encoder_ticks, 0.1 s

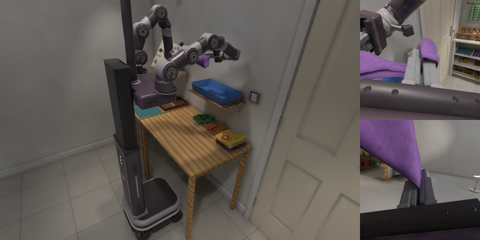R joints -4 66 -10 62 -104 -97 133, 545 60 629, -30 94 -15, -32 5 95, 7. L joints -5 10 30 132 -51 -82 170, 417 -15 622, 56 -83 -6, -80 -52 -29, 7. Torso joints 979. Base. Camera -447 -1107 951, 48 72 -50, 84 -54 2
2003,2799,1939,2758,861,940,3556,7,1991,2161,2385,3550,1463,1120,3977,7,979,0,0,2048

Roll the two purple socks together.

2007,2762,1932,2769,849,937,3476,6,1991,2161,2385,3550,1464,1120,3977,7,979,0,0,2048
